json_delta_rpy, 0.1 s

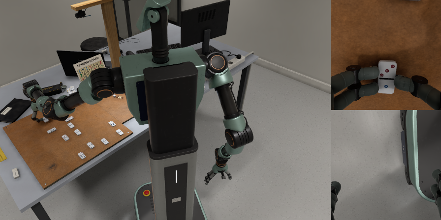R 3 -309 447, 0 0 -100, 9 100 0, 126, tips 0 -75 146, 12 74 147, -12 74 147. L 460 637 765, 0 0 -100, -50 87 0, 18, tips 0 19 129, 12 -16 130, -12 -16 130. Base. Camera -851 185 1793, 75 -16 -64, -23 -97 -3

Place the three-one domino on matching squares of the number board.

{"left": {"position": {"x": 1.8, "y": -13.5, "z": 5.7}, "rotation": {"roll": 0.3, "pitch": 0.0, "yaw": 1.8}, "grip": 0.02}}
